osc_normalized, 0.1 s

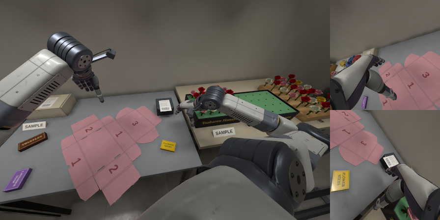R 370 -395 136, 0 0 -100, 100 0 0, 96, tips 15 -12 123, 21 106 124, 4 106 125, -13 107 122, -28 104 102. L 620 -76 305, 0 0 -100, -100 0 0, 96, tips 15 12 123, 21 -106 124, 4 -106 125, -13 -107 122, -28 -104 102. Base. Head -39 44. Camera 114 -51 596, 56 -45 -69, -63 -78 0

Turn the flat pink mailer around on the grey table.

[0.000, 0.000, 0.000, 0.000, 0.000, 0.000, -1.00, 0.000, 0.000, 0.000, 0.000, 0.000, 0.000, 0.000, 0.000, 0.000, 0.000, 0.000, 0.000, 0.000, 0.000, 0.000, 0.000, 0.000, 0.000, 0.000, 0.000, 0.000, -1.00, 0.000, 0.000, 0.000, 0.000, 0.000, 0.000, 0.000, 0.000, 0.000, 0.000, 0.000, 0.000, 0.000, 0.000, 0.000, 0.008, 0.013, -0.017, 0.000, 0.000]
